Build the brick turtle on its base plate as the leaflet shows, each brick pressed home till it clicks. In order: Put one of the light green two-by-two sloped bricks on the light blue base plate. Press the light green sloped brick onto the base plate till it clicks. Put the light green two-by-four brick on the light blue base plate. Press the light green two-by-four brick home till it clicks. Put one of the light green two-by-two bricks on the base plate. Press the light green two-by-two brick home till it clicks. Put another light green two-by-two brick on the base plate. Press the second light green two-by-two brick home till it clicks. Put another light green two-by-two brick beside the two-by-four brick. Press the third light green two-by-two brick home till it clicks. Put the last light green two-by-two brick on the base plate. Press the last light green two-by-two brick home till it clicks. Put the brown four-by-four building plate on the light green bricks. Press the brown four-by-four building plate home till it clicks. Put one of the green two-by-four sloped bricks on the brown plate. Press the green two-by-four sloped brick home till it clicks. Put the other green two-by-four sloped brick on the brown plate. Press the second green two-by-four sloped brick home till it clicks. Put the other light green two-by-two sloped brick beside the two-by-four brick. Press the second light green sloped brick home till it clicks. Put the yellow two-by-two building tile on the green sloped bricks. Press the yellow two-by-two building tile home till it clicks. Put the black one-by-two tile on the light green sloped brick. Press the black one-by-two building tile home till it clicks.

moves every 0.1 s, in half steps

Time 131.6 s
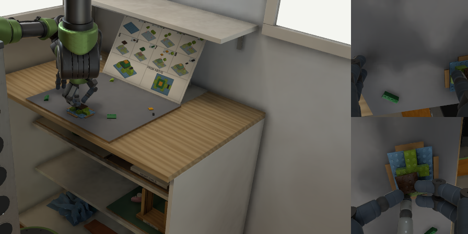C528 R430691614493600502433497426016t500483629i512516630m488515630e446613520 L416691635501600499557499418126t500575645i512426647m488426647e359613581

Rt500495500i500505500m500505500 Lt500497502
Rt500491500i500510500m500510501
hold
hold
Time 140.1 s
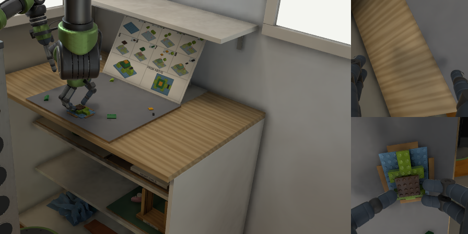C528 R428694613492600501433496426035t500473629i512527631m488525630e446613520 L395664661512587548530543415126t500575646i512426647m488426647e356611568

Rt500498501m500503501
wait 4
R499498498
R499494498
R499488498
R497480490499498498500
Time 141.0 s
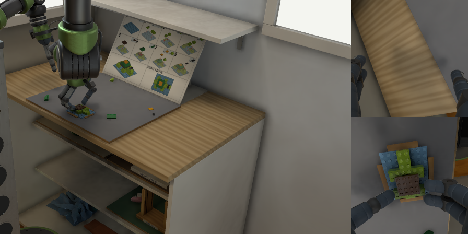C528 R428693613492600501433496426039t500471630i512528630m488527631e446613520 L395664661512587548530543415126t500575646i512426647m488426647e356611568

R488472477498496497500
R477470458498494492500
R463470436496492489500
R463476436496492489500
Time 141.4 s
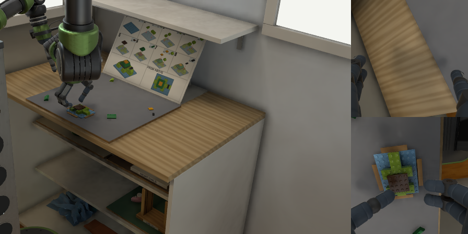C528 R425689608495600500435497424039t500471630i512528630m488527631e447613516 L395664662512587548530543415126t500575646i512426647m488426647e356611568

R473484451
hold
hold
hold
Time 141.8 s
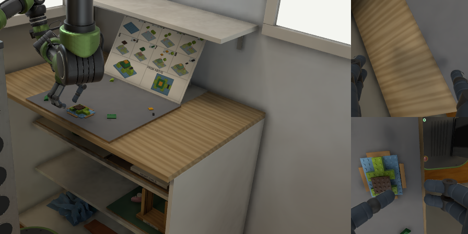C528 R422687602499600499437498422039t500471630i512528630m488527631e448613513 L395664661512587548530543415126t500575646i512426647m488426647e356611568

hold
hold
R499500498t500492505i500508505m500509505
Rt500484516i500513515m500513514
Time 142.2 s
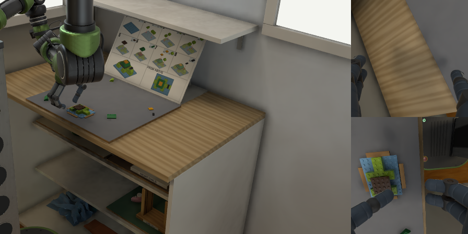C528 R422687602499600498437498422048t500467633i512532634m488532634e448613513 L395664661512587548530543415126t500575646i512426647m488426647e356611568

Ri500516515m500516514
hold
R499504498t500497502
R499508498t500498501
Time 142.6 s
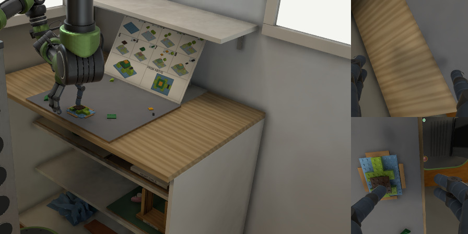C528 R422687602499600498437498422073t500455645i512545646m488545646e448613513 L395664661512587548530543415126t500575646i512426647m488426647e356611568

R499514498
R501520497
R502524499
R501526497
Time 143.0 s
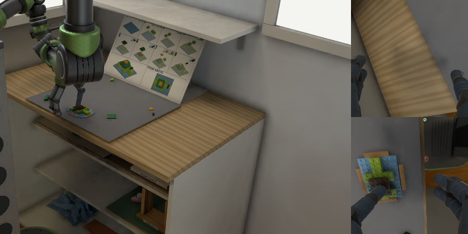C528 R422689602499600499437499422073t500455645i512545647m488545646e448613514 L395664661512587549530543415126t500575646i512426647m488426647e356611568

R501532497t500499500
R501536497
R501534497497498502500t500498501
R500532496
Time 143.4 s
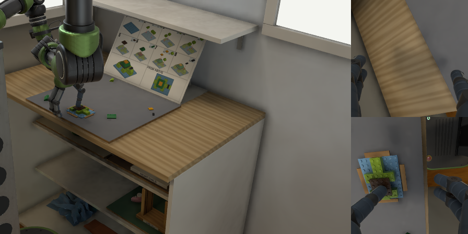C528 R422690602502600503437503423072t500456644i512545647m488545646e448613514 L395664661512586549530544415126t500575646i512426647m488426647e356611568

Rt500496502
hold
R500520496t500495502
R500510496
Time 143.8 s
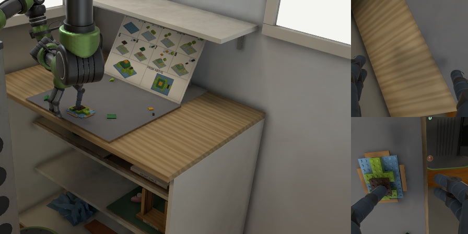C528 R422690602503600504437505423073t500456644i512545647m488545646e448613513 L395664661512586549530544415126t500575646i512426647m488426647e356611568

R501498497t500495503
R502490499
R503482501t500496502
R505474504
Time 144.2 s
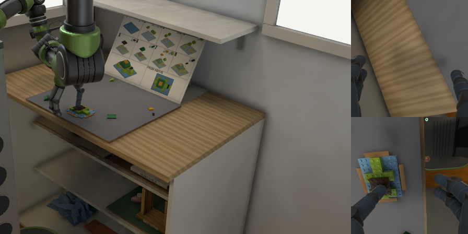C528 R422689602500600500437500422074t500454647i512545647m488545646e448613513 L395664661512587548530543415126t500575646i512426647m488426647e356611568

R509468511
R514468515t500496499
R512476512t500501498
Rt500503498
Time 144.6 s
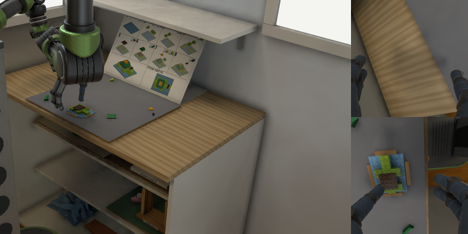C528 R423684604499600499437499422077t500451646i512545647m488545646e448613514 L395664661512587548530543415126t500575646i512426647m488426647e356611568

Rt500503499
hold
hold
R518496499505512501500t500504496i500496496m500494494 Lt500496500i500504500m500504500
R535496500511526503500t500512486i500488486m500487485 Lt500488500i500512500m500512500
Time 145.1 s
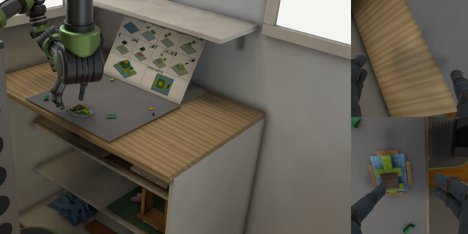C528 R424684604499600499437499423072t500455645i512544646m488543645e448613513 L395664661512587548530543415126t500574646i512427647m488427647e356611568

R558498500516546504500t500513485i500487485m500488486 Lt500488500
R570504500520560506500t500511489i500489489m500489491 Lt500489499i500510499m500510499
R580510501520570506500t500501500i500501500m500500499 Lt500489499i500510499m500510499
R583514501517576509500t500506498i500497499m500496497 Lt500489500i500511500m500511500
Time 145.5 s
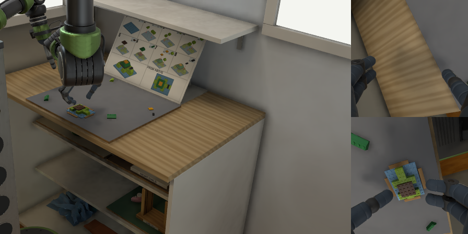C528 R433684605497600509418503443045t500468631i512531632m488529632e449613510 L395664661512587548530543415099t500558645i512442647m488442647e356611568

R585516502512578509500t500502498m500497499 Lt500487500i500512500m500512500
R586518504509578511500i500497497m500497499 Lt500487496i500512498m500512498
R588522503504578511500t500501499i500497499 Lt500488492i500512494m500512494
R588526503501576513500 Lt500486485i500513487m500513488
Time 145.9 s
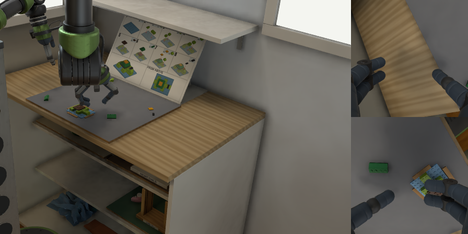C528 R447687606496599516402499481040t500471629i512528631m488527630e448613511 L395664661512587548530543415067t500542642i512458644m488457644e356611568

R581530502500564512500i500499500 Lt500488488i500512486m500512486
R569530503499550510500 Lt500490492i500510490m500511490
R547522500 Lt500499499i500499500m500500499
Lt500491496i500506497m500506497
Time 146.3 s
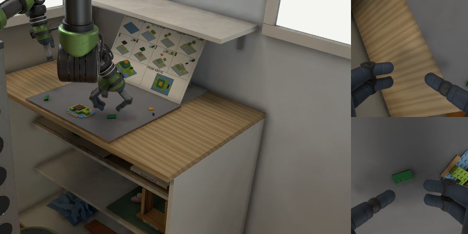C528 R458691606495598517401493511038t500472629i512527631m488527630e447613515 L395664661512587548530543415042t500530630i512470632m488470632e356611568

R509504499500506500500 Lt500496498i500503498m500503498
Lt500491496i500508496m500508496
R499500498 Lt500503501i500501500m500501500
Lt500504502i500499501m500499501
